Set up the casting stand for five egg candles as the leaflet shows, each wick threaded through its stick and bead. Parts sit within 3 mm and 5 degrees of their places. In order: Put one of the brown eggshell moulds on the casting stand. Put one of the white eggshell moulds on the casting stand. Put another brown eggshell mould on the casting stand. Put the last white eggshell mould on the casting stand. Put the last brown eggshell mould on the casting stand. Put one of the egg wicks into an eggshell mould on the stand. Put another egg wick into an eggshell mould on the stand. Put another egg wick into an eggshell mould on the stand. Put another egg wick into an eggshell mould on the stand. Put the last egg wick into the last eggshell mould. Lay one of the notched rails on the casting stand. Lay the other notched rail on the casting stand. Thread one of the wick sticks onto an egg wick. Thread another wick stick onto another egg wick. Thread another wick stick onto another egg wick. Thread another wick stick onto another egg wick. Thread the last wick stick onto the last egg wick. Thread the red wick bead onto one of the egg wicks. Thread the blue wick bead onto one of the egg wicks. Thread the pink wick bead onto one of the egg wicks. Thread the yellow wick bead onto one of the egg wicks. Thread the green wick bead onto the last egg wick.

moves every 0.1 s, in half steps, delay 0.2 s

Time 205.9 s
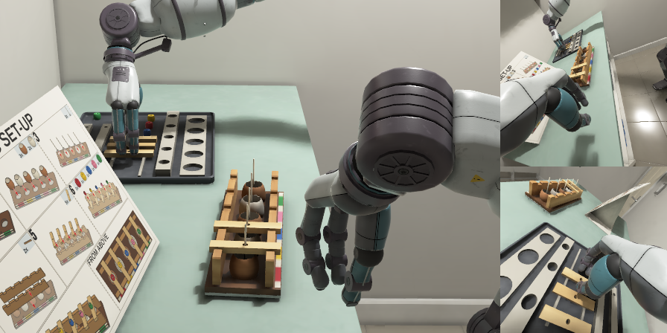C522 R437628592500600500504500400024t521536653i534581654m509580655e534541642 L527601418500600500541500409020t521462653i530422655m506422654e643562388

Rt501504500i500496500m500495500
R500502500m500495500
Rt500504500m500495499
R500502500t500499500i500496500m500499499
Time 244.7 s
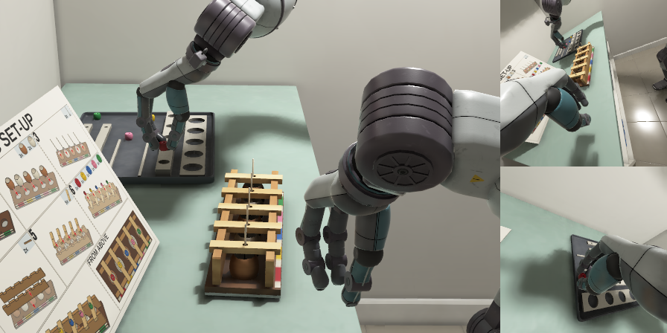C522 R463611551500600500408500539009t521544653i534574655m509573654e534533645 L527601418500600500541500409020t521462653i530422655m506422654e643562388

R547490397500486500500e478508439
R547488399500488500500e478506435
R547488397498488498500e480506431
R549490397500486498500t501503499i499497498m499497499e480506429
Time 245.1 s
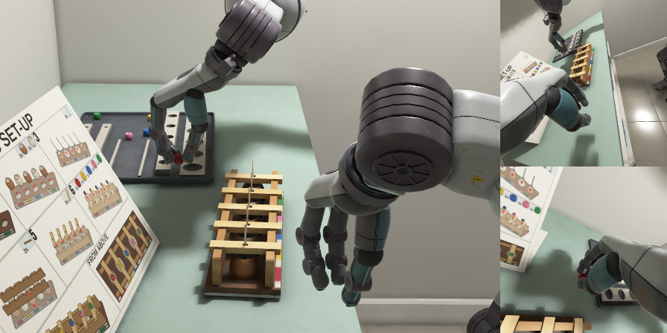C522 R473608529500600500405500530009t521544653i534574655m509573654e529534632 L527601418500600500541500409020t521462653i530422655m506422654e643562388

R549488397500486500500e482504425
R549490399500488500500e484504423
R547486399498488500500e488502422
R549488399500486500500e490504420
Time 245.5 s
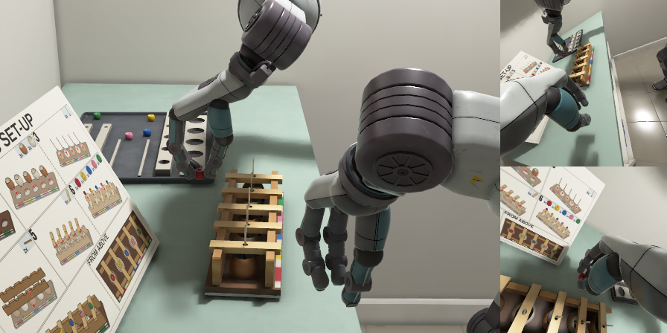C522 R484606507500600500402500520009t521543653i534574654m508572654e525535615 L527601418500600500541500409020t521462653i530422655m506422654e643562388

R547488401500486500500e492504420
R545490405500488500500e494502422
R539492417498490500500e498500430
R534496433498492500500
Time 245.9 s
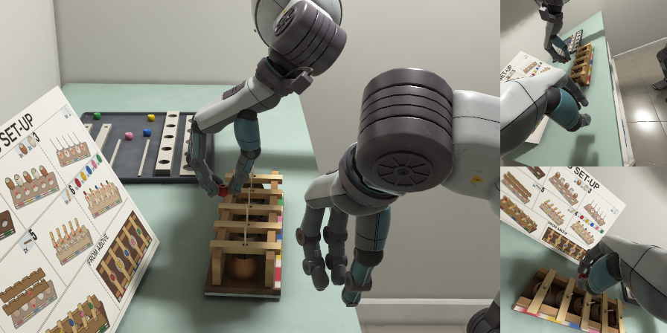C522 R494603485500600500401500511009t521543653i534574654m508572654e523536598 L527601418500600500541500409020t521462653i530422655m506422654e643562388

R526500451500494500500
R517504466500494500500
R509506482
R502508494
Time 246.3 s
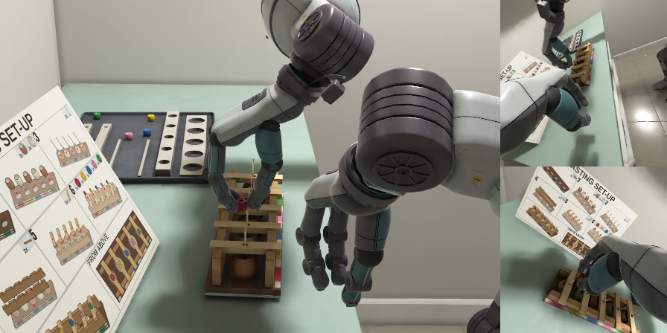C522 R500603473500600500400500505009t521543653i534574654m508572654e523537587 L527601418500600500541500409020t521462653i530422655m506422654e643562388

R500508500
R500506500
hold
R500502500
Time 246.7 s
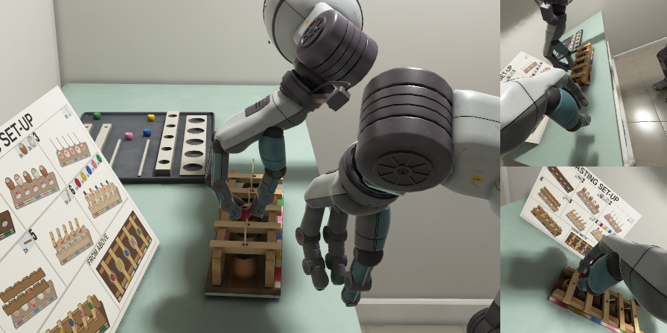C522 R500605473500600500400500505009t521543653i534574654m508572654e524538587 L527601418500600500541500409020t521462653i530422655m506422654e643562388

hold
hold
hold
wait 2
R500504500
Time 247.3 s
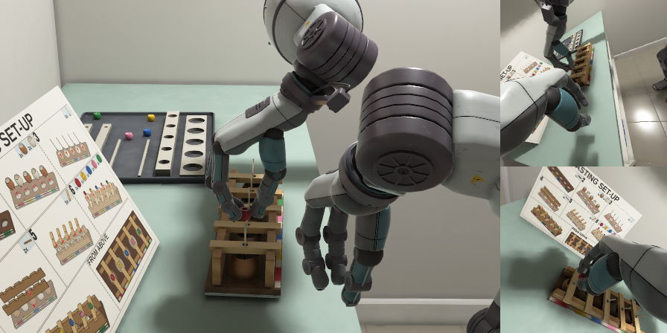C522 R500605473500600500400500505009t521543653i534574654m508572654e524538587 L527601418500600500541500409020t521462653i530422655m506422654e643562388

R500508498502500500500
R502514498
R502518498502500500500
R500522500e502504496
R500522500e502504498
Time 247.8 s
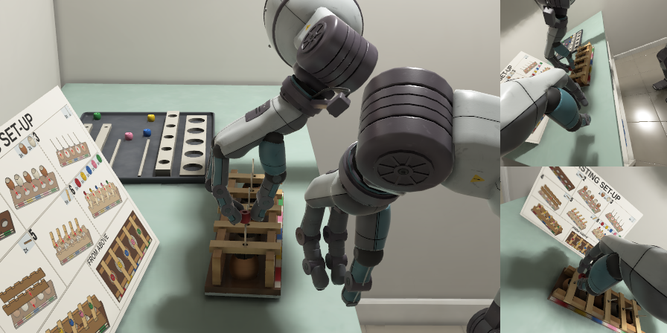C522 R500607472500600501400500505009t521543653i534574654m508572654e524539586 L527601418500600500541500409020t521462653i530422655m506422654e643562388

R500520500e502506498
R502522502
R500520502
R500518500
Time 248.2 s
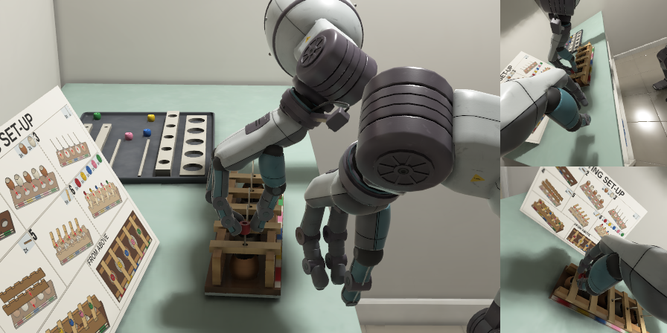C522 R500612473500600501400500505009t521543653i534574654m508572654e525541585 L527601418500600500541500409020t521462653i530422655m506422654e643562388

R500512500
R500508500
hold
Rt500504499m501499500
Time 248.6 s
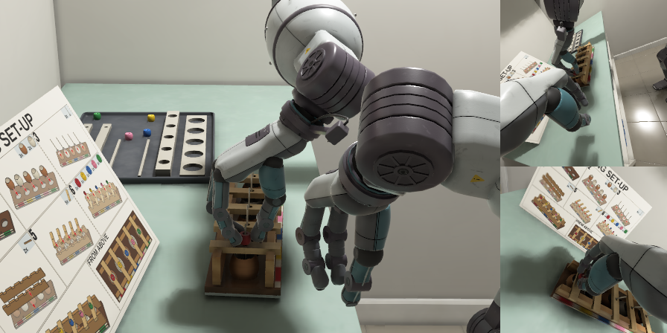C522 R500615473500600501400500505009t521543653i534574654m508572654e525542585 L527601418500600500541500409020t521462653i530422655m506422654e643562388

hold
hold
Rt500502500i500499500
Rt501500500i500500501m499500500
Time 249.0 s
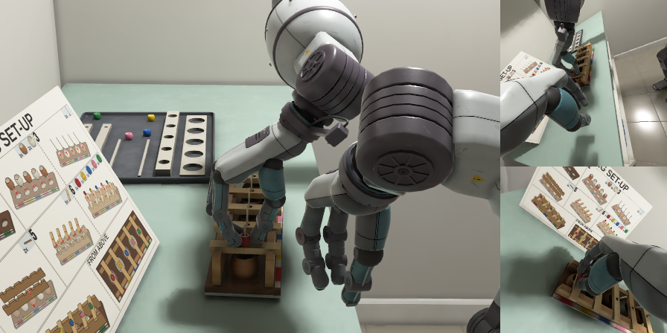C522 R500616473500600501400500505009t521543653i534574654m509572655e525543585 L527601418500600500541500409020t521462653i530422655m506422654e643562388

Rt500499500i500501500
Rm500501500
Rt500499500i500501500m500502500
Rt500499500i500502500
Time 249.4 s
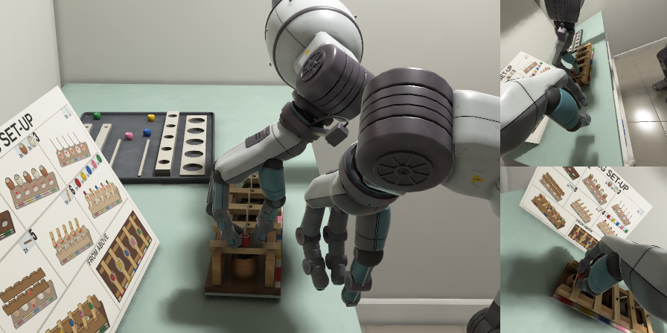C522 R500616473500600501400500505011t521542653i534575654m509572655e525543585 L527601418500600500541500409020t521462653i530422655m506422654e643562388

Rt500495500i500505500m500505500
R500498498i500505500m500506500
R500492498
R500484500i500501500
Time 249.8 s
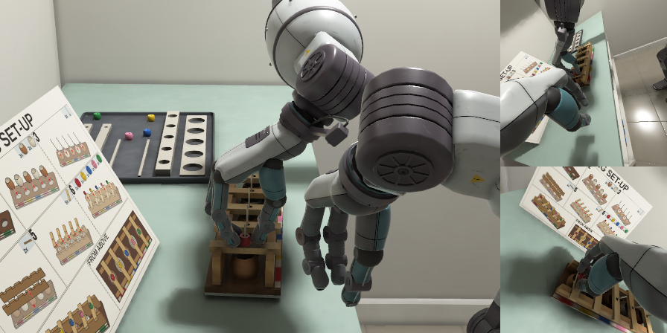C522 R500616473500600501400500505018t521539653i534578654m509576655e525543585 L527601418500600500541500409020t521462653i530422655m506422654e643562388

R500468502t501499500
R498454504e492474504
R494446514500502500500e490468512
R491446526500504498500e491470522
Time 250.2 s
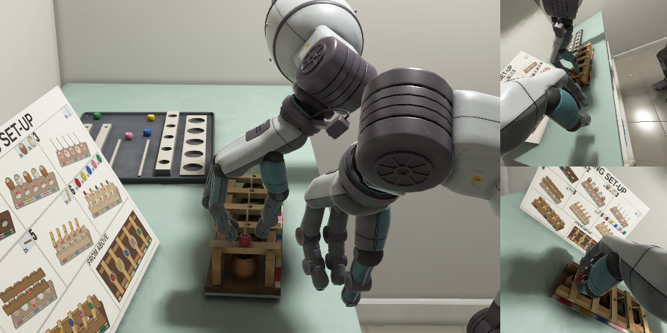C522 R500610473500600501400500505023t521536653i534580654m509580655e524539586 L527601418500600500541500409020t521462653i530422655m506422654e643562388

R487454542500506498500e493476536
R480464555500510500500e495480546
R474486573500512500500e498492560
R467500587500514500500e500496570
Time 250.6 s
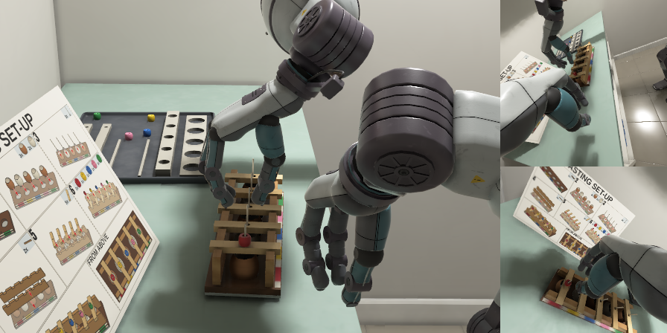C522 R497599481500600501400500510023t522536653i534580654m509580655e523534594 L527601418500600500541500409020t521462653i530422655m506422654e643562388

R465510595502516500500e504500576
R465514599502516500500e508502578
R463514599500516500500e512502580
R463516599500514500500e516502579
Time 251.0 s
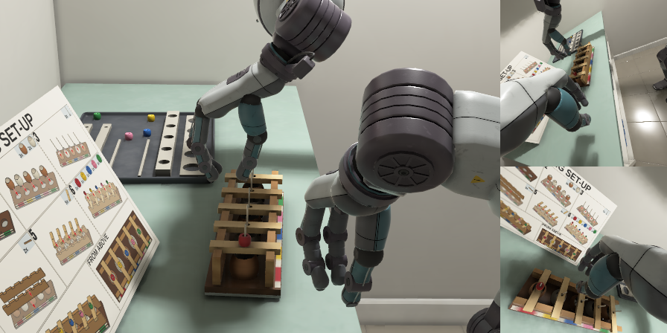C522 R490600501500600501402500521023t522536653i534580654m509580655e523534610 L527601418500600500541500409020t521462653i530422655m506422654e643562388

R465518599500514500500e518500577
R465516601500516500500e520498573
R465516601500516500500e520500571
R463516599500516500500e522498567
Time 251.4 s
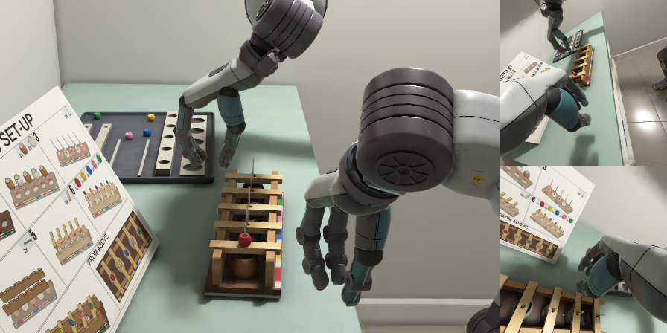C522 R483603520500600500405500530023t522536653i534580654m509580655e527534628 L527601418500600500541500409020t521462653i530422655m506422654e644562388

R465518599500516500500e524498565
R463514599500516500500e524496563
R465518601502516500500e526498559
R465518599502516500500e526498557
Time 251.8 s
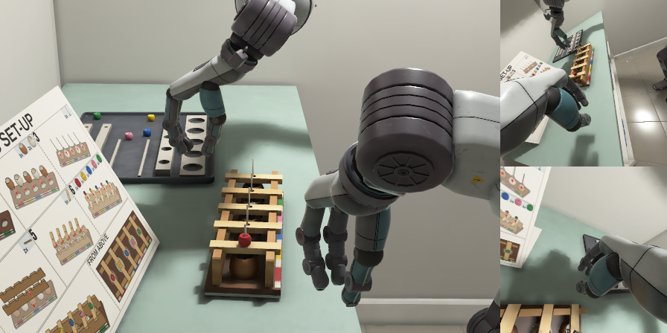C522 R474607545500600500410500543023t522536653i534580654m509580655e533533642 L527601418500600500541500409020t521462653i530422655m506422654e643562388

R463512599500516500500e528494555
R465518601500516500500e528496553
R465514599500516502500e527494549
R465516599500516502500e527496545
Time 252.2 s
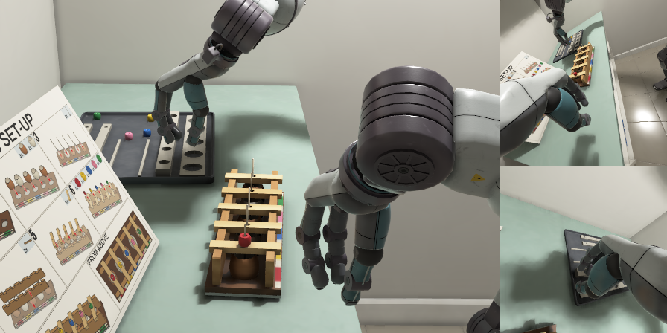C522 R467611564501600500415500553023t522536653i534580654m509580655e539532654 L527601418500600500541500409020t521462653i530422655m506422654e643562388

R465518599500516500500e527496541
R465516601500516500500e525496537
R465516599500516502500e523496535
R465518599500516502500e521498531
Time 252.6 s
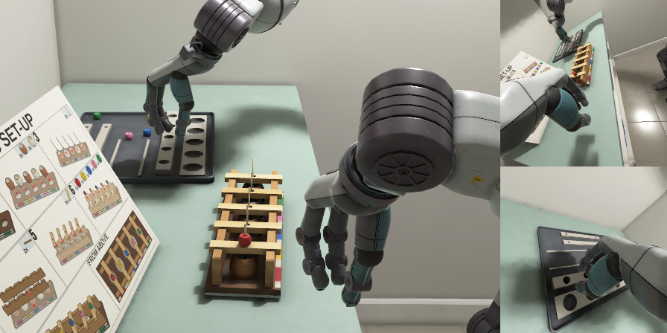C522 R460614586500600500422500563023t522536653i534580654m509580655e544531663 L527601418500600500541500409020t521462653i530422655m506422654e643562388

R463514599500514502500e521496527
R465514599500514500500e519496523
R467514593500516500500e515500518
R471516583502514502500e512502514
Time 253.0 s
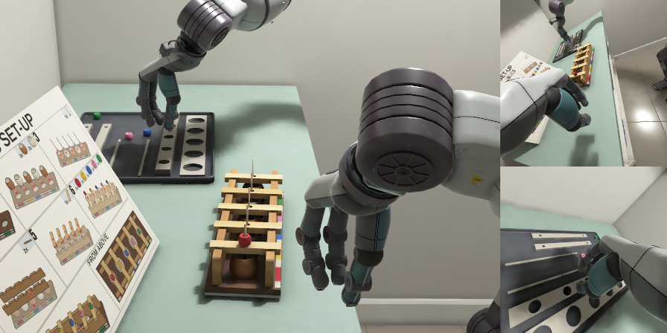C522 R451617608500600500430500571023t522536653i534580654m509580655e549531669 L527601418500600500541500409020t521462653i530422655m506422654e643562388

R476510567502510502500
R480506553500508502500
R487506536500506500500
R493504522
